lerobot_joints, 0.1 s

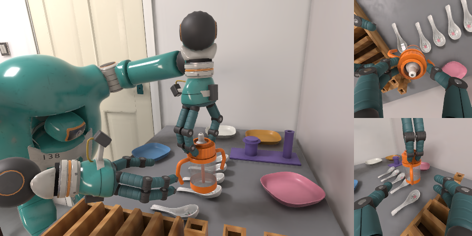R joints 106 66 -89 110 60 5 114, 557 35 144, 32 91 -25, 94 -33 2, 88, tips 0 -53 146, 12 51 146, -12 52 147. L joints 117 55 -66 80 95 -100 -42, 590 143 179, 2 -1 -100, 9 100 -1, 52, tips 0 34 145, 12 -35 146, -12 -35 146. Torso joints 363. Base. Camera 850 -207 368, -66 70 -28, 73 68 -5
{"right_j1.pos": 105.7, "right_j2.pos": 65.7, "right_j3.pos": -89.3, "right_j4.pos": 109.6, "right_j5.pos": 59.9, "right_j6.pos": 4.8, "right_j7.pos": 114.0, "right_grip.pos": 69, "right_thumb_x.pos": 0.0, "right_thumb_y.pos": -53.1, "right_thumb_z.pos": 145.6, "right_index_x.pos": 11.5, "right_index_y.pos": 51.5, "right_index_z.pos": 146.4, "right_middle_x.pos": -11.5, "right_middle_y.pos": 51.5, "right_middle_z.pos": 146.6, "left_j1.pos": 117.4, "left_j2.pos": 54.6, "left_j3.pos": -66.3, "left_j4.pos": 80.2, "left_j5.pos": 95.1, "left_j6.pos": -100.3, "left_j7.pos": -42.4, "left_grip.pos": 41, "left_thumb_x.pos": 0.0, "left_thumb_y.pos": 34.5, "left_thumb_z.pos": 144.9, "left_index_x.pos": 11.5, "left_index_y.pos": -34.7, "left_index_z.pos": 146.3, "left_middle_x.pos": -11.5, "left_middle_y.pos": -34.6, "left_middle_z.pos": 146.4, "t1.pos": 363.0, "forward.pos": 0.0, "left.pos": 0.0, "turn_left.pos": 0.0}

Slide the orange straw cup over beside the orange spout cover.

{"right_j1.pos": 105.8, "right_j2.pos": 65.7, "right_j3.pos": -89.5, "right_j4.pos": 109.6, "right_j5.pos": 59.8, "right_j6.pos": 5.1, "right_j7.pos": 114.1, "right_grip.pos": 70, "right_thumb_x.pos": 0.0, "right_thumb_y.pos": -53.3, "right_thumb_z.pos": 145.5, "right_index_x.pos": 11.5, "right_index_y.pos": 51.7, "right_index_z.pos": 146.4, "right_middle_x.pos": -11.5, "right_middle_y.pos": 51.5, "right_middle_z.pos": 146.5, "left_j1.pos": 117.5, "left_j2.pos": 54.5, "left_j3.pos": -66.4, "left_j4.pos": 80.0, "left_j5.pos": 95.1, "left_j6.pos": -100.3, "left_j7.pos": -42.4, "left_grip.pos": 30, "left_thumb_x.pos": 0.0, "left_thumb_y.pos": 0.8, "left_thumb_z.pos": 132.6, "left_index_x.pos": 11.5, "left_index_y.pos": -6.7, "left_index_z.pos": 138.4, "left_middle_x.pos": -11.5, "left_middle_y.pos": -6.8, "left_middle_z.pos": 138.6, "t1.pos": 363.0, "forward.pos": -1.7, "left.pos": -5.5, "turn_left.pos": 1.4}
